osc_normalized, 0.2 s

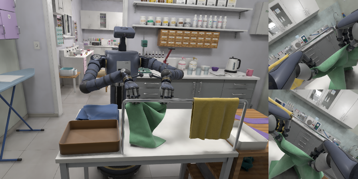R 673 -42 242, 43 11 -89, 90 -3 43, 6, tips 16 32 125, 22 53 126, 4 53 126, -13 48 123, -28 49 110. L 700 105 239, 36 -25 -90, -86 27 -42, 1, tips 17 -38 125, 23 -53 127, 4 -54 125, -12 -46 120, -28 -49 109. Base. Camera 1549 -330 614, -91 28 -31, 28 96 4

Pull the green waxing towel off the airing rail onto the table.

[0.001, 0.004, 0.009, 0.000, 0.000, 0.000, 1.00, 0.000, 0.000, 0.000, 0.000, 0.000, 0.000, 0.000, 0.000, 0.000, 0.000, 0.000, 0.000, 0.000, 0.000, 0.000, -0.004, 0.002, 0.002, 0.000, 0.000, 0.000, 1.00, 0.000, 0.000, 0.000, 0.000, 0.000, 0.000, 0.000, 0.000, 0.000, 0.000, 0.000, 0.000, 0.000, 0.000, 0.000, 0.000, 0.000, 0.000]
